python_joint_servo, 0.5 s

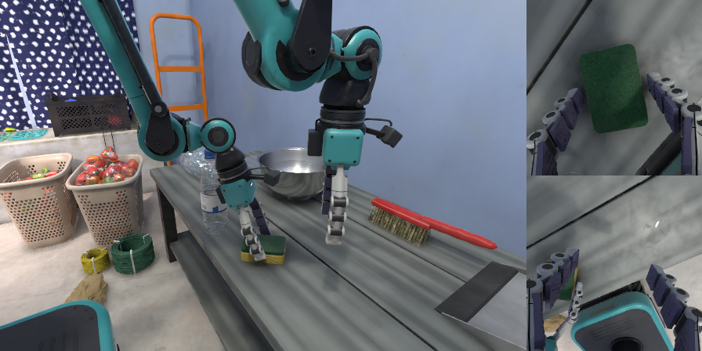R joints 7 65 144 0 90 32, 641 -255 157, 0 0 -100, -64 -77 0, 84. L joints -23 81 162 6 71 -19, 605 -94 35, 26 -23 -94, -65 -76 0, 79. Torso joints 16. Camera 326 -536 398, 50 78 -36, 84 -54 0
right.servo_j([0.125, 1.140, 2.513, -0.001, 1.570, 0.567])
right.gripper.move(0.084)
left.servo_j([-0.400, 1.412, 2.827, 0.113, 1.234, -0.327])
left.gripper.move(0.079)
torso.move(0.016)

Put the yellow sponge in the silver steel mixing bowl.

left.servo_j([-0.401, 1.428, 2.828, 0.112, 1.237, -0.327])
left.gripper.move(0.065)
